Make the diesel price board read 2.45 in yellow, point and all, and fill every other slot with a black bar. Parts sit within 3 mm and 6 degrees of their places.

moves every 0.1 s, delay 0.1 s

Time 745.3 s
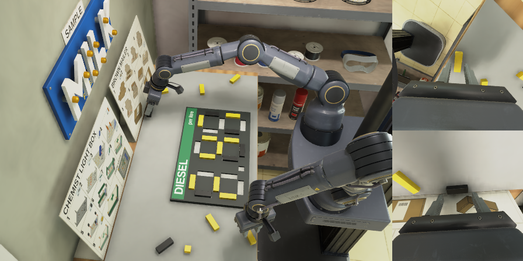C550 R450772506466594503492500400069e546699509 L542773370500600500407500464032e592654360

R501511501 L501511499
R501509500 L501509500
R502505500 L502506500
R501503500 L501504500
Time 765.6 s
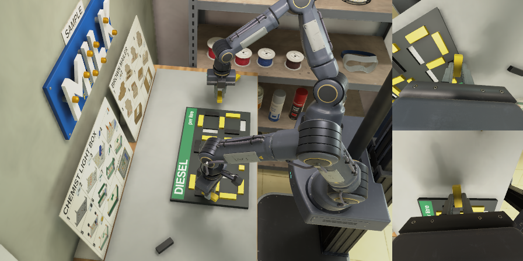C550 R526765511500600500600500498019e589665535 L510765405500600499448500415019e566660378

R534499456500503500500 L497501541500482500500e487506523
R534501457499503500500 L497503539500482501500e487507523
R530504460499503500500 L497506535500482501500
R524509469500503500500 L498511526501483500500
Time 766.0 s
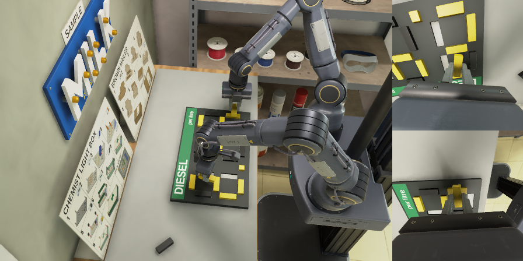C550 R540766493500600500600500492019e592661530 L508766421500600499471499404019e561662388

R518513478500503499500 L499514517501484500500
R509514488 L500512508500490500500
R504512495500501500500 L501508503
L501504500
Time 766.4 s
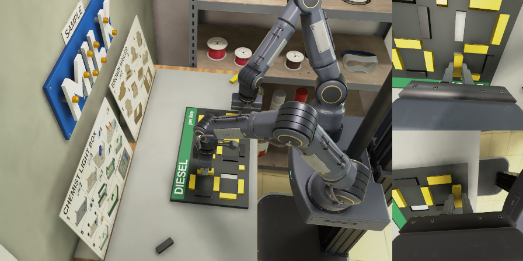C550 R546771485500600500599500489019e588662527 L507771428501600499489499401019e558665393

R501502500
L501500499
hold
hold
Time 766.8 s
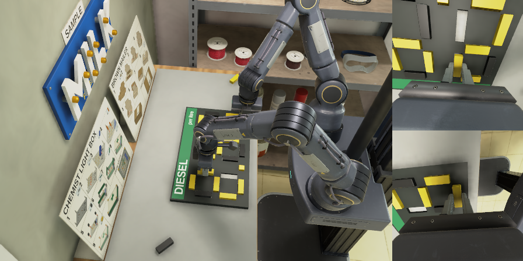C550 R546772485500600500599500489019e587662527 L507772428500600499489499401019e558665393

R501500500 L501501499
R501502500 L501502499
R501504500 L501503499
R500504500 L501504500
R500505500 L501506500
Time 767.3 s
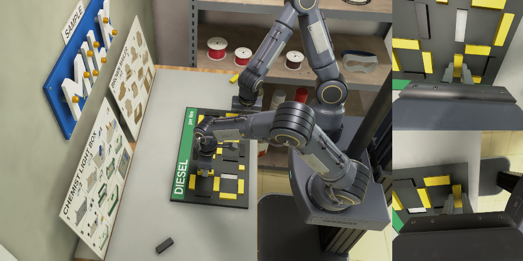C550 R546773486500600500599500489019e586662527 L507773428501600499489499401019e557665393

R501506500 L501506500
R501508500 L501508499
R501509500 L501510499
R501507500
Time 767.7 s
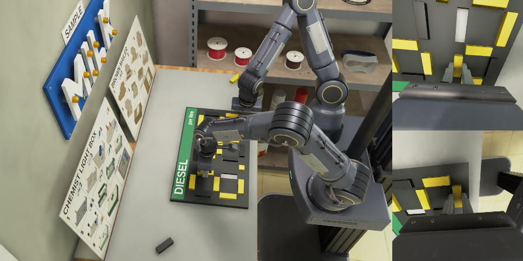C550 R546775486500600500599500489019e585663527 L507775428500600499489499401019e556666394

L501507499500500500500
hold
hold
R501504500500500500510 L501504499500500500510
R501501499500500500509 L501501499500500500509
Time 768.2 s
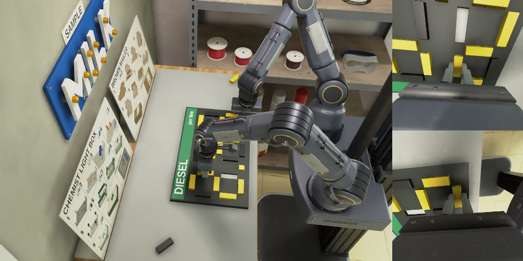C550 R546775486500600500599500489019e585663527 L507775428500600499489499401019e556666394

R501500499 L501500499
hold
R501498500 L501498500
R501496500 L501496500
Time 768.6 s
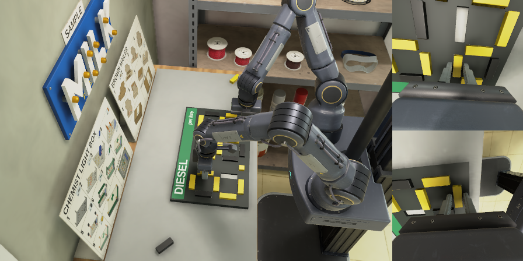C550 R546775485500600500599500489028e585663527 L507775428500600499489499401028e556666393

R501490500500501500500 L501489500500498500500
R501483503500503500504 L500482497500496500504
R501479515500506500500 L494479485500492501500
R500480529500509500500 L487480472500488500500
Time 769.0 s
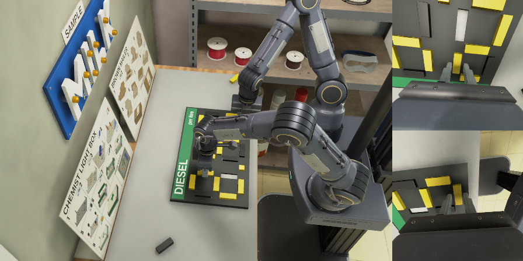C550 R546769488500600500599500485028e591660528 L506769426500600499495499400028e559664392

R499486543500511500500 L480486459501486500500
R499493553500511500500 L476493451500485500500
R499497557500511500500 L474498446500485500500
R499499558500511500500 L473499446500485500500
